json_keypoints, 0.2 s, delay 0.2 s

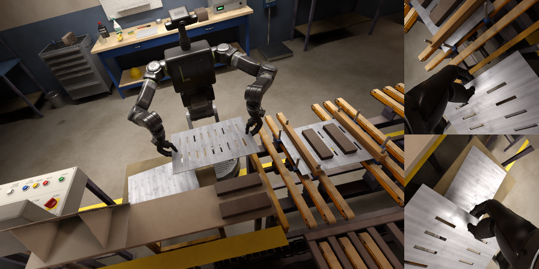R 551 -189 296, -1 65 -76, -1 -76 -65, 4, tips 15 45 122, 23 65 125, 6 62 126, -10 43 56, -22 42 51. L 554 187 303, 0 -65 -76, 0 -76 65, 1, tips 15 -51 120, 24 -69 125, 6 -65 127, -10 -43 56, -22 -42 51. Base. Camera 1256 -23 1065, -71 -1 -70, 17 97 -18
{"right": {"points": [551.7, -266.5, 387.6, 551.0, -179.5, 304.1, 550.7, -197.9, 288.5], "thumb": [14.5, 44.7, 121.7], "index": [23.3, 65.4, 124.9], "middle": [6.0, 62.2, 126.1], "ring": [-10.5, 42.7, 55.9], "little": [-22.0, 41.9, 50.7]}, "left": {"points": [553.8, 265.0, 395.0, 553.8, 179.4, 310.2, 553.8, 195.1, 296.8], "thumb": [15.3, -51.2, 119.8], "index": [24.3, -68.6, 125.0], "middle": [6.1, -65.1, 127.3], "ring": [-10.4, -43.1, 55.7], "little": [-21.9, -42.1, 51.2]}, "base": [0.0, 0.0, 0.000]}

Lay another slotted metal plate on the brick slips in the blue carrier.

{"right": {"points": [551.7, -262.4, 395.3, 551.4, -177.4, 310.0, 551.3, -192.7, 297.1], "thumb": [17.3, 50.1, 120.0], "index": [22.3, 51.6, 120.9], "middle": [5.2, 44.6, 116.3], "ring": [-10.7, 43.0, 55.7], "little": [-21.5, 41.9, 50.7]}, "left": {"points": [553.3, 260.9, 399.1, 552.9, 176.4, 313.4, 553.0, 191.7, 300.6], "thumb": [18.4, -52.6, 119.6], "index": [22.7, -56.4, 122.3], "middle": [5.2, -46.5, 117.7], "ring": [-10.6, -43.5, 55.4], "little": [-21.5, -42.0, 51.2]}, "base": [6.8, 120.6, -0.006]}
